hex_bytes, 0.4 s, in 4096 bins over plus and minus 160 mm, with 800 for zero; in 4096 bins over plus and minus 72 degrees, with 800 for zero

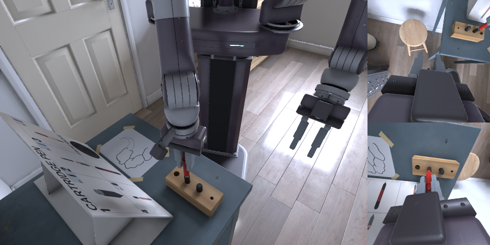R -20 460 351, -1 100 0, 93 1 -38, 15. L 265 422 353, -41 77 -48, -76 0 64, 30. Base. Camera 584, -4 67 74, 100 5 0

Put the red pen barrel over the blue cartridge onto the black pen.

7E181A83A800800800E1884F9448997FE8387FEAE1800800800
